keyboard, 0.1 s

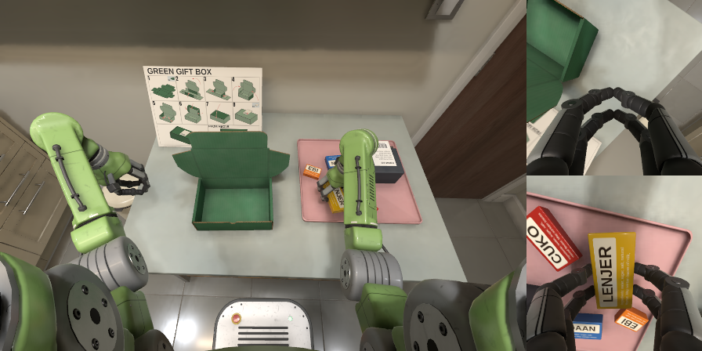R 242 722 392, 0 100 0, -98 0 -21, 51, tips 18 -34 146, 18 32 146, -18 32 146, -18 -34 146. L -363 611 354, 22 97 8, -84 23 -49, 0, tips 19 5 146, 18 -8 146, -18 -6 146, -18 6 146. Base. Head 0 57. Camera 770, 0 84 54, 100 0 0

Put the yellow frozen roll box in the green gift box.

R> a1 r19 s1 x14
